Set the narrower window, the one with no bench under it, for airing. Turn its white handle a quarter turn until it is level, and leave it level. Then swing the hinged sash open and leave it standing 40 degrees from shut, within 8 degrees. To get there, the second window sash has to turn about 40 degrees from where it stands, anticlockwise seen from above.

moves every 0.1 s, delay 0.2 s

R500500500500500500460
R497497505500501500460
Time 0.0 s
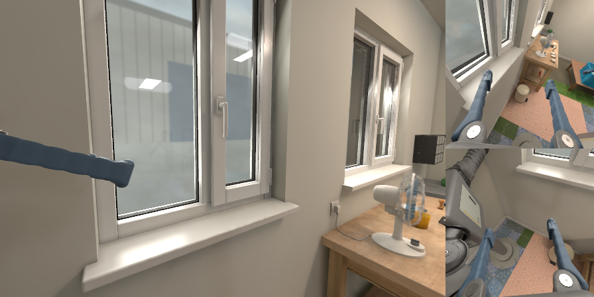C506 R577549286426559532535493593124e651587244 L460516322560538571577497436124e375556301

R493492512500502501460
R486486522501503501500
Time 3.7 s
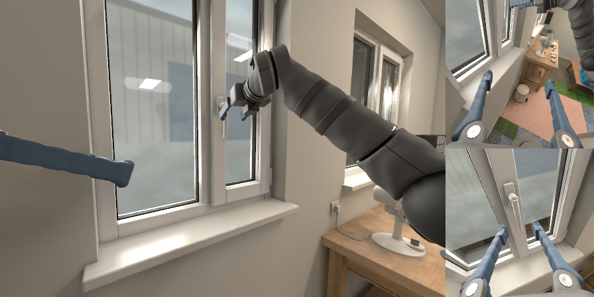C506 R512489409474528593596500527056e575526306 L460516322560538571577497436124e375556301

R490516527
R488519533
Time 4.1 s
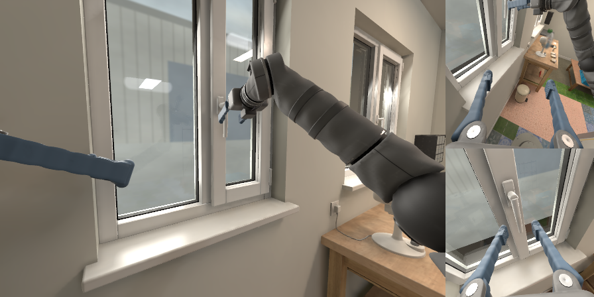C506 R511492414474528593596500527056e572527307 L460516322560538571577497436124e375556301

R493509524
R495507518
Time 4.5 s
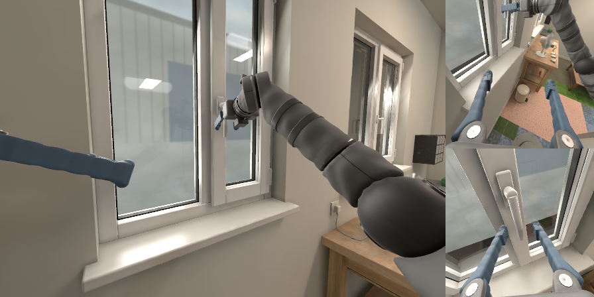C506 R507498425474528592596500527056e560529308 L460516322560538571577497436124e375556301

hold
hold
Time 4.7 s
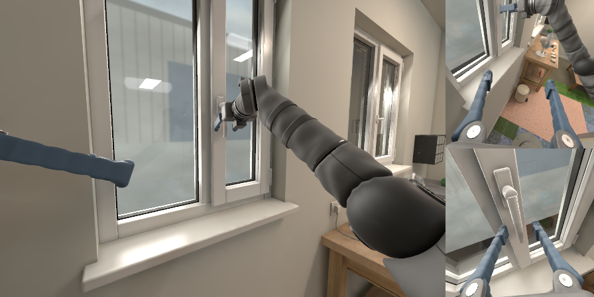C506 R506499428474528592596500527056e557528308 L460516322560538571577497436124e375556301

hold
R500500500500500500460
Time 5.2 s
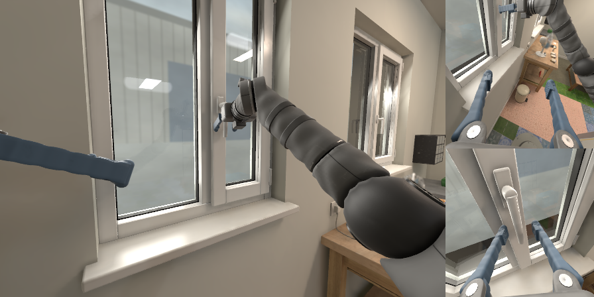C506 R506499428474528593596500527056e556528308 L460516322560538571577497436124e375556301

R500500500500500500467
hold
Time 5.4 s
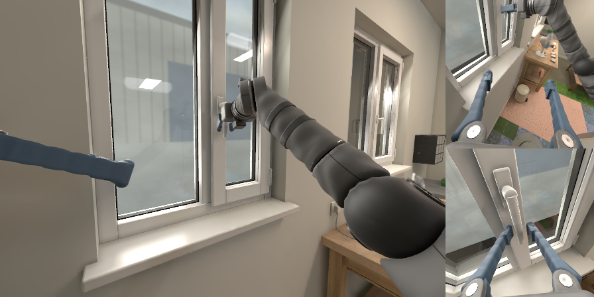C506 R506499428474528593596500527020e556528308 L460516322560538571577497436124e375556301

hold
hold
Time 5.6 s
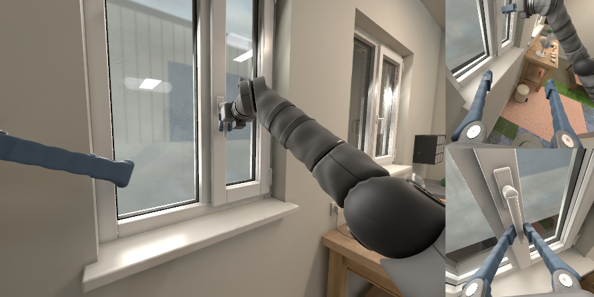C506 R506499428474528593596500527017e556528308 L460516322560538571577497436124e375556301

R501500500
hold
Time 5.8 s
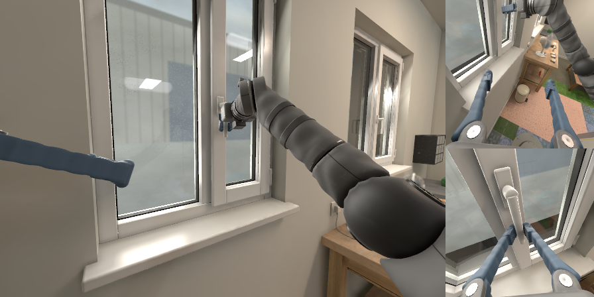C506 R506499428474528593596500527015e556528308 L460516322560538571577497436124e375556301

R503500501501500498500
R506499503503500495500
R511498507506500489500
R517497511509500484500
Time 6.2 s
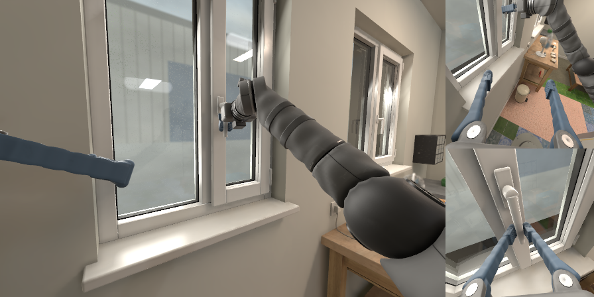C506 R506499428474528593596500527015e557529308 L460516322560538571577497436124e375556301

R524495514512501480500
R530493516513502479500
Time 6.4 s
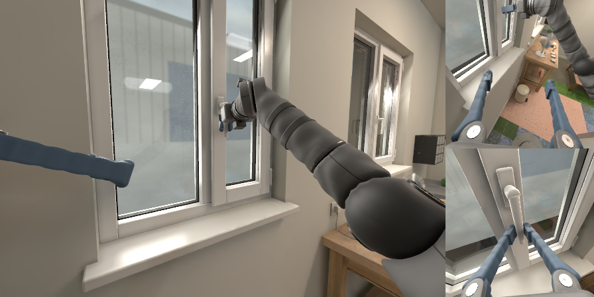C506 R506498428474527593596495528015e557529308 L460516322560538571577497436124e375556301

R529490513513502478500 L502500500
R528488512513502478500
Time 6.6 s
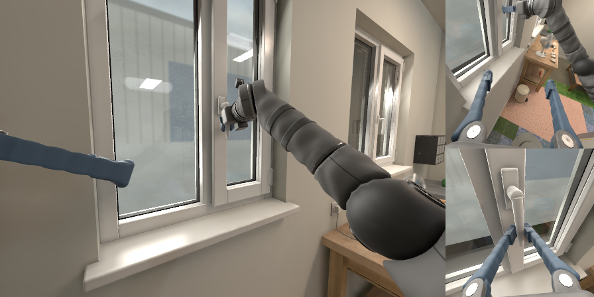C506 R508498430477523594595483528012e559530308 L460516322560538571577497436124e375556301

R527486510513502478500e512497499
R526484509513502478500
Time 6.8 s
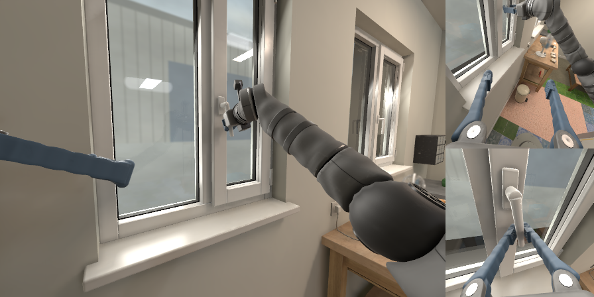C506 R511497432479519596592470526010e560530309 L460516322560538570577497436124e375556301

R525482508513502478500
R524481507513503478500
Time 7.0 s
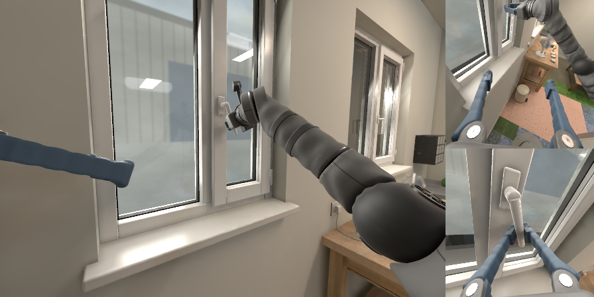C506 R513496434481514597587457523010e561531309 L460516322560538570577497436124e375556301

R523479506513503479500
R521478505514502479500 L502499499
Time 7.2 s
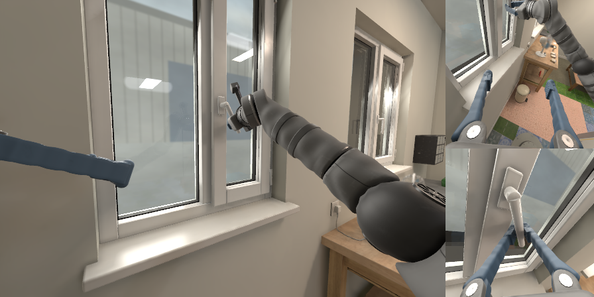C506 R515494435483510598581444519009e563531309 L460516322560538570577497436124e375556301

R520476504514502479500
R519475502514502479500
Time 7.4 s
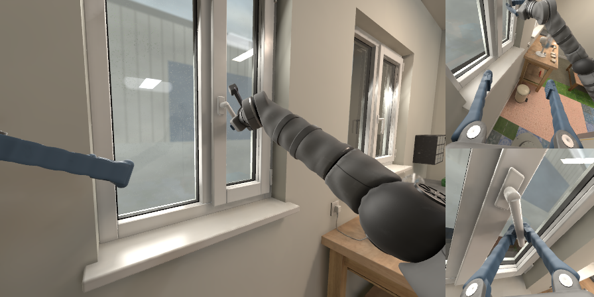C506 R517492436485505599573434515009e564531309 L460516322560538570577497436124e375556301

R517474501514503479500
R516473500514503479500
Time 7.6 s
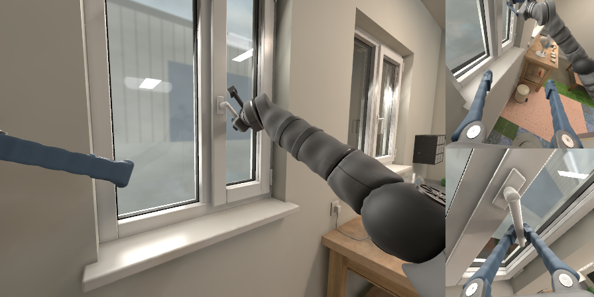C506 R519490438485499599565424509009e565531309 L460516322560538571577497436124e375556301

R514472499514503479500
R512471498514502479500
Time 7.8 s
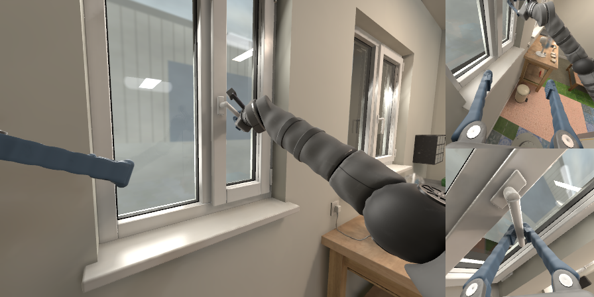C506 R520488438485494599555417503009e565531309 L460516322560538570577497436124e375556301

R510471497514502479500
R509472496514502480500
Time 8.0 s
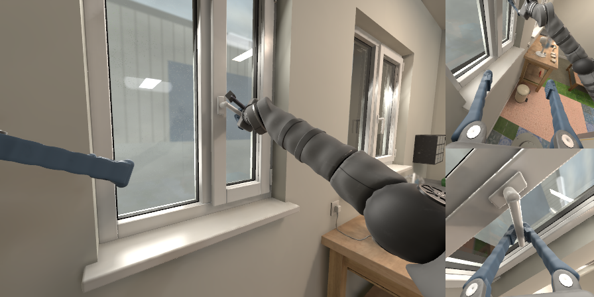C506 R521485439485489598544410496009e566531309 L460516322560538570577497436124e375556301

R505476497512502483500
R503479497510501486500
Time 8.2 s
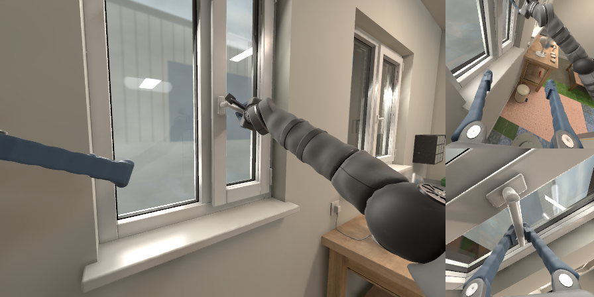C506 R522481439484483597533406489009e566531309 L460516322560538571577497436124e375556301

R502483497507501491500
R502486497
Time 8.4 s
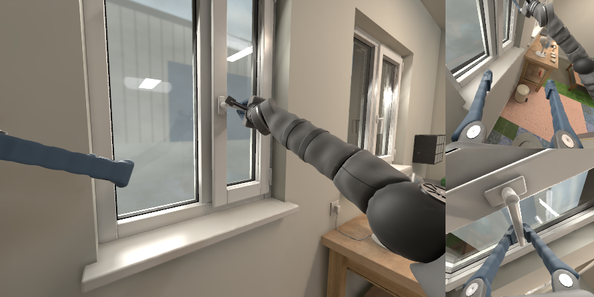C506 R523479439483479596523404483009e566531309 L460516322560538571577497436124e375556301

hold
R502487497502500498500
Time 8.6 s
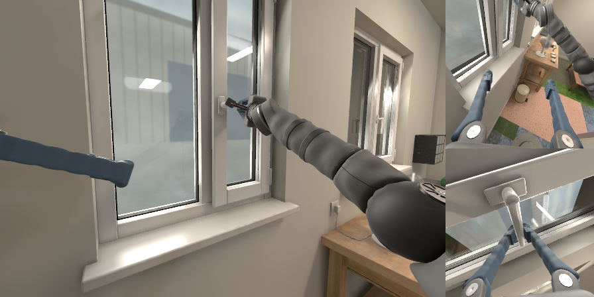C506 R523477439482476595517404479009e566531309 L460516322560538571577497436124e375556301

hold
R502488497
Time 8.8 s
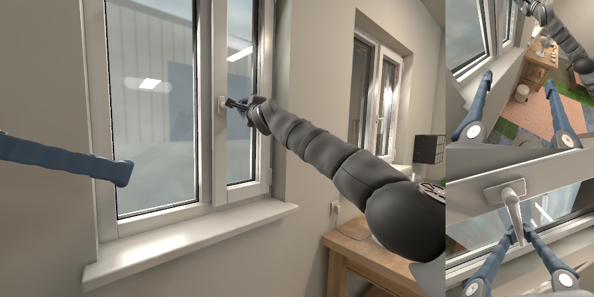C506 R523477439482475595516404478009e565531309 L460516322560538571577497436124e375556301

hold
hold
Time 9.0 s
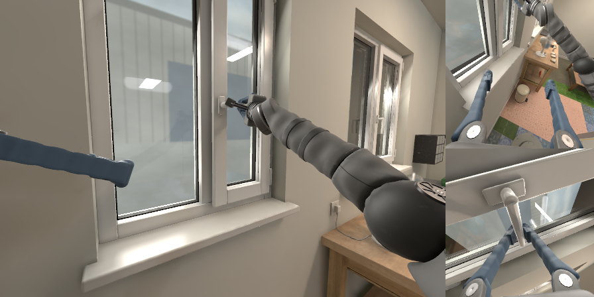C506 R523476439481476595515404478009e565530309 L460516322560538571577497436124e375556301

hold
R503489494502499499500
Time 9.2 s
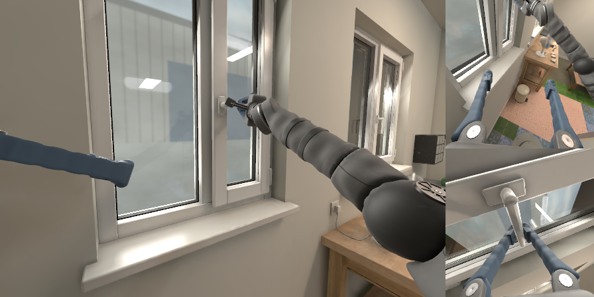C506 R523476439482476595515404478008e564530309 L460516322560538571577497436124e375556301

R505488492502498499500
R509488488502495499500
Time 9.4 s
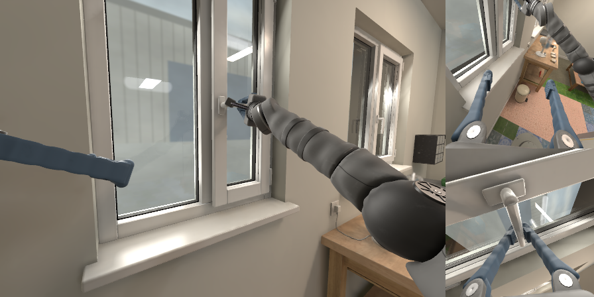C506 R523476439481476595515404478008e564530308 L460516322560538571577497436124e375556301

R513488485502493499500
R518489481502490500500
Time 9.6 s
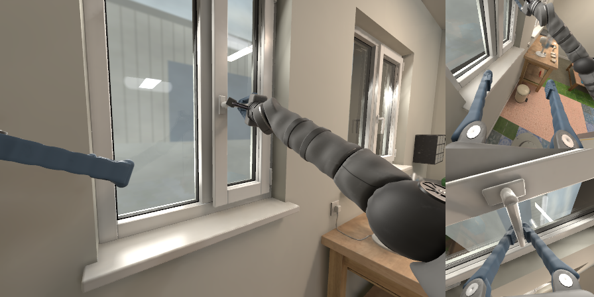C506 R524476439480476595516404478008e566530308 L460516322560538570577497436124e375556301

R523490478502487500500
R526491477501486500500
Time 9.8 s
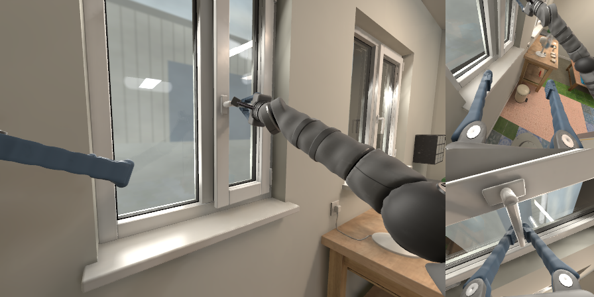C506 R525476437475476594517404479008e571531308 L460516322560538570577497436124e375556301

R528491478501486500500e544505491
R527492481501486500500e534515497
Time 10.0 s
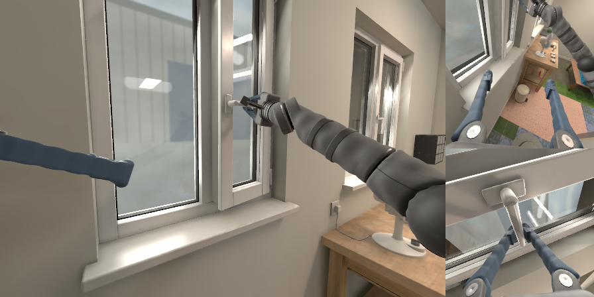C506 R530476433465476591519404481008e584531306 L460516322560538570577497436124e375556301

R527492483501486500500e525524503
R528493484501485500500e517525504
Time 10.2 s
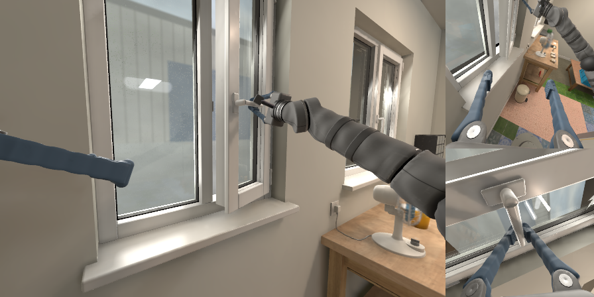C506 R534476430460476588520404483008e588531305 L460516322560538570577497436124e375556301

R530493485501485500500e511521504
R531494486502485501500e505513503
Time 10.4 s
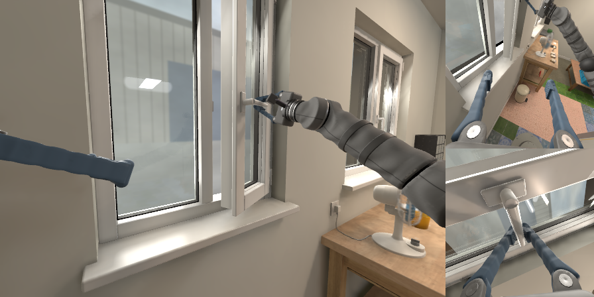C506 R538476427452476585522404485008e593535306 L460516322560538570577497436124e375556301

R528494489502486501500
R523495491501488501500
